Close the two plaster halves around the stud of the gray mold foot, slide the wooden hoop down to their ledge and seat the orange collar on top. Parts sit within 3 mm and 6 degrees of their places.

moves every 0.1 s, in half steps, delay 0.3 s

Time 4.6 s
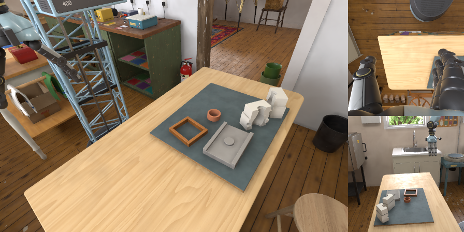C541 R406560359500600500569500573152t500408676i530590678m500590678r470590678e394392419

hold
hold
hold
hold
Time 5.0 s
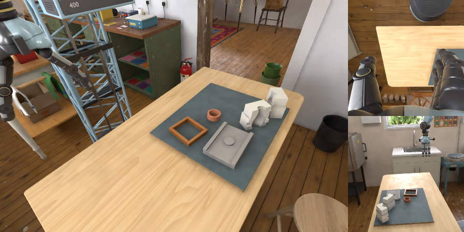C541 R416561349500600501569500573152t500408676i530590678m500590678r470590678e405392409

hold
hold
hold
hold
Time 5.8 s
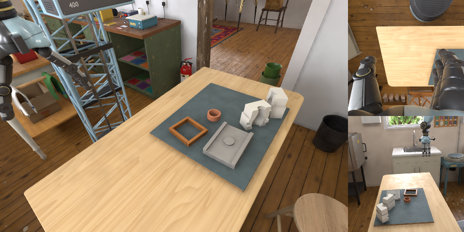C541 R416560349500600500569500573152t500408676i530590678m500590678r470590678e405392409

Ri500523487r500523487
Ri500524484r500524484
hold
Ri500511492r500511492
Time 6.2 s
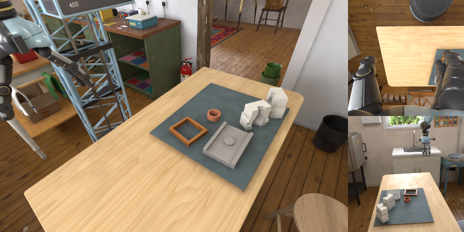C541 R416560349500600500569500573152t500408676i530608670m500590678r470608670e405392409

hold
hold
R523502508500498500500t500503500m500497500
R548506516500496500500t500507500m500494500
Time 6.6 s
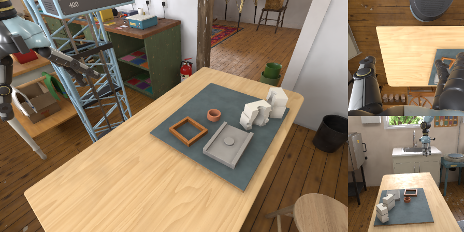C541 R416560349500600500569500573152t500407676i530625657m500590678r470625657e405392409

R576508524500492500500t500509500m500491500
R596510531500490500500t500510500m500490500
R601512533500490500500t500510499m500490499
R604512534500490500500t500509499m500491499
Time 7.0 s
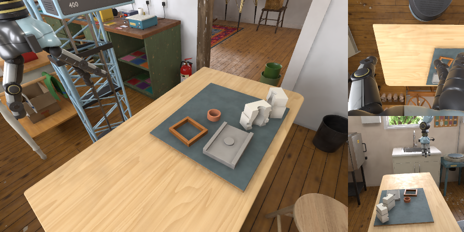C541 R422561352500600500567500574150t500412676i530624658m500585679r470624658e407392409

R604510534500490500500t500507500m500497500
R604510534500490500500t500501500m500499500e565510516
R604512534500490500500t500503502i500499500m500486502r500499500e565512516
R603512532499490498500t500497500i500501499m500499500r500501499e561514515
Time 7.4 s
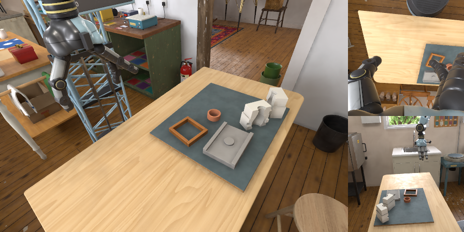C541 R445564359500600500561500579125t500424676i530624658m500573678r470624658e419393411

R603510532499490498500t500501499m500500499
R602510535500490500500t500502499i500503497m500505499r500503497
R604512534500490500500i500504496r500504496
R603512532499490498500
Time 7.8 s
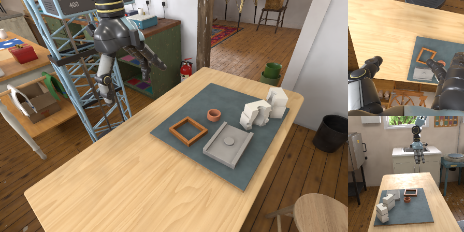C541 R467566366500600500555500583119t500424677i530621660m500567679r470621660e434396414

R603510532499490498500i500503497r500503497
R601510533502492499500
R602510535500492500500
R603512532499490498500i500503497r500503497e560528522
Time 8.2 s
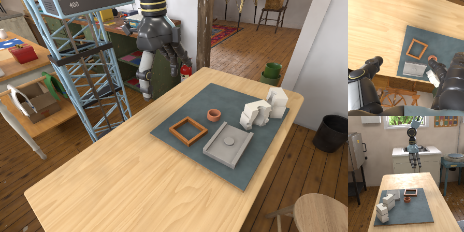C541 R492569374500600500548500588120t500427676i530621660m500571678r470621660e450401419

R603512532499490498500
R601512533499490498500i500503497r500503497
R601510533500490500500i500503497r500503497
R603510532500490500500i500503497r500503497
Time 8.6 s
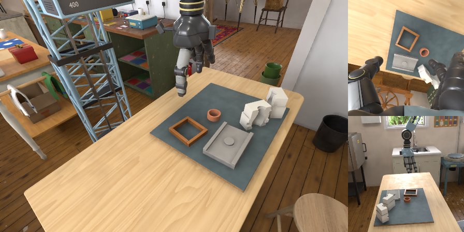C541 R512571381500600500543500590120t500427676i530620661m500571678r470620661e459406423

R604512534499490498500i500506494r500506494
R602512535499490498500i500507494
R601510533499490498500
R603510532499490498500i500503497e551546524
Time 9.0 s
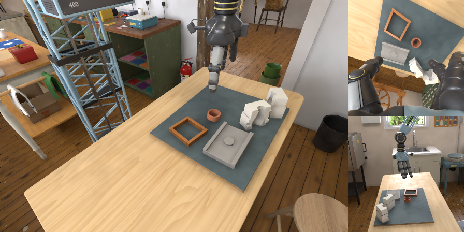C541 R537574389499600500535500594120t500427676i530618663m500571678r470618663e474416428

R603512532499490498500i500503497e552550526
R602512535499490498500e549554523
R601512533499490498500i500505496e545558520
R603510532499490498500e547564519
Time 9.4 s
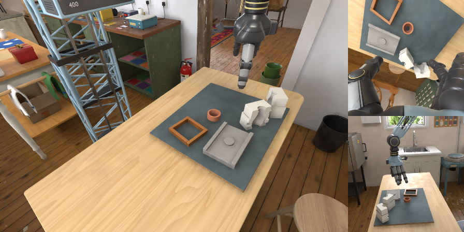C541 R560577396499600500528500596120t500427676i530621661m500571678r470619662e485426432

R603512532499492498500e546568522
R600518531499492498500i500501499e546578522
R591538529499490498500e545590518
R577556523499490498500e543600514
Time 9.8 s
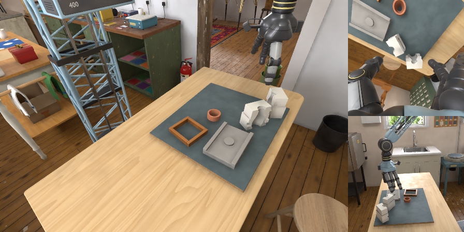C541 R579579403499600500521500598120t500427676i530624657m500571678r470619662e493437436

R553574517499490498500
R527580508499492498500
R510566502
R502546499501498497500
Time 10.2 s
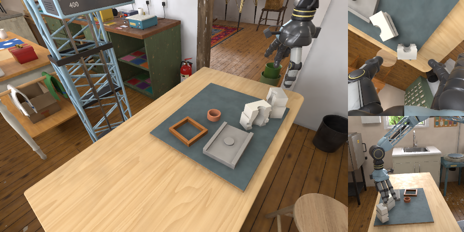C541 R599590409499600500513500599120t500427676i530625657m500571678r470619662e504462440

R500524500
hold
R498498501499500498500
hold
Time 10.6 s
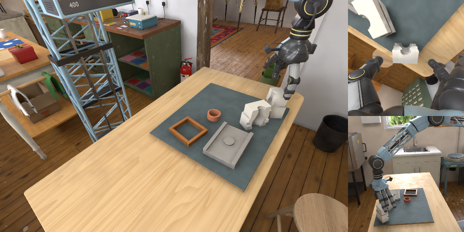C541 R600601410499600500511500599120t500427676i530625657m500571678r470619662e506472440

R499500498
hold
hold
hold
